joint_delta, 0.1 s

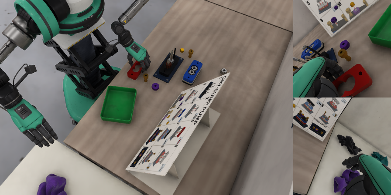R joints 17 72 32 107 75 -93 7, 462 -480 208, 0 0 -100, 100 0 0, 96, tips 15 -12 123, 21 106 124, 4 106 125, -13 107 122, -28 104 102. L joints 125 23 -119 130 60 -80 124, 417 32 19, 0 1 -100, -98 -21 0, 44, tips 15 -16 124, 21 -76 125, 4 -76 125, -12 -76 122, -28 -70 109. Torso joints 179. Base. Camera 953 -508 997, -34 39 -86, 74 67 1

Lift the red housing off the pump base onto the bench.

Rt500500500 L501502500501500502496501t500501500i500498500m500499500r500499500l500498500
